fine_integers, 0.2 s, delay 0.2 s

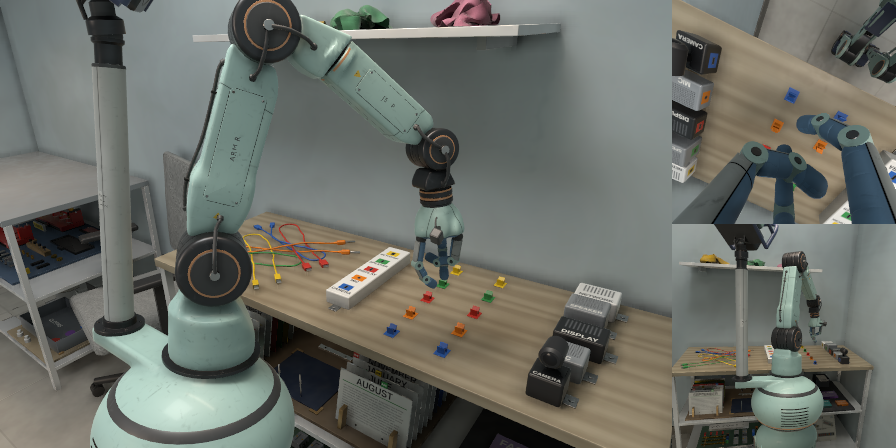R 292 -266 173, -2 -16 -99, 10 98 -16, 33, tips 0 28 100, 20 12 147, -20 11 146. Base. Camera -478 -604 622, 73 57 -37, 60 -80 -3
29187,-26556,17282,-1616,-31195,2455,3316,0,2775,10043,2005,1169,14679,-1969,1145,14649,0,0,0

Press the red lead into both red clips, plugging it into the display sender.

33678,-15878,10721,-3126,-30675,4424,3347,0,2821,10151,1974,1162,14669,-2013,1167,14694,-12,9,0
